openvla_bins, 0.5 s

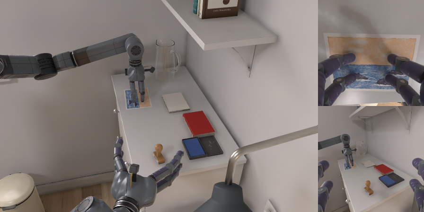R -29 139 834, 24 -52 82, 97 17 -18, 151, tips 22 -87 176, 22 87 176, -22 87 176, -22 -87 176. L -111 -57 1511, 0 81 59, 15 58 -80, 58, tips 22 39 176, 22 -38 176, -22 -38 176, -22 38 176. Camera 867, 0 -81 -59

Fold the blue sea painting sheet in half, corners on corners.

128 128 128 128 128 128 255 128 128 128 128 128 128 128 128 128 128 128 128 128 130 129 128 128 128 68 128 118 128 128 135 128 128 135 128 128 121 128
